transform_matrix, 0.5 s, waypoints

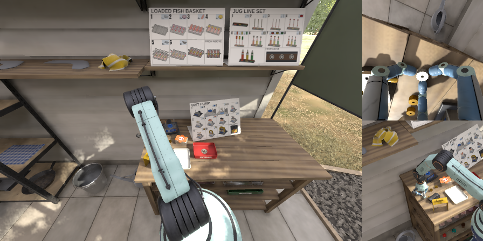R 196 -515 -1, 0 0 -100, -14 -99 0, 29, tips 0 -22 132, 19 11 132, -19 11 132. Base. Head -90 38. Camera -26 124 718, 0 -79 -61, -100 0 0
matrix: 0.990 -0.144 -0.002 0.196 -0.144 -0.990 0.002 -0.515 -0.003 -0.001 -1.000 -0.001; gripper: 0.029; thumb: 0.000 -0.022 0.132; index: 0.019 0.011 0.132; middle: -0.019 0.011 0.132
base: 0.000 0.000 0.000
head: -1.567 0.655

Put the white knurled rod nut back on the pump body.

matrix: 0.989 -0.145 -0.003 0.196 -0.145 -0.989 0.003 -0.514 -0.003 -0.003 -1.000 -0.002; gripper: 0.005; thumb: 0.000 -0.017 0.131; index: 0.012 0.007 0.130; middle: -0.012 0.007 0.130
